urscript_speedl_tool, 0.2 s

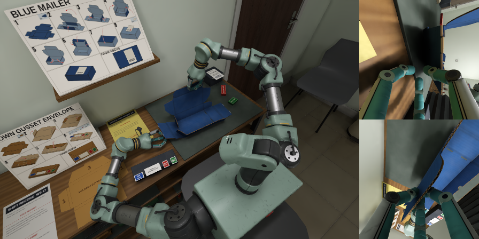R 22 625 742, -29 96 6, 38 17 -91, 0, tips 0 -7 146, 6 5 145, -3 6 145. L -149 827 551, 79 41 45, 14 -85 51, 20, tips 0 18 146, 16 -9 146, -16 -9 147. Base. Camera 862, -5 77 64, 100 6 0

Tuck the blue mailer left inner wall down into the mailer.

speedl(in_tool([0.000, 0.000, 0.000, 0.00, 0.00, 0.00]), a=5) # right
rq_move(181) # right
set_thumb([0.000, 0.000, 0.000]) # right
set_index([0.000, 0.000, 0.000]) # right
set_middle([0.000, 0.000, 0.000]) # right
speedl(in_tool([0.000, 0.000, 0.004, 0.00, 0.00, 0.00]), a=5) # left
rq_move(219) # left
set_thumb([0.000, 0.000, 0.000]) # left
set_index([0.000, 0.000, 0.000]) # left
set_middle([0.000, 0.000, 0.000]) # left
set_base([0.000, 0.000, 0.00])
